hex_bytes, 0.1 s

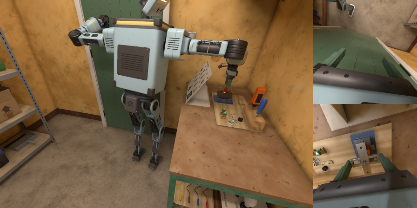R 567 450 1049, 0 100 0, 24 0 97, 80. L -463 234 1483, 0 100 1, -98 0 19, 110. Base. Camera 602, 1 52 85, 100 -1 0

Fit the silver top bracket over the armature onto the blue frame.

8057FF82C8008008005E0800800800800800800000800800800
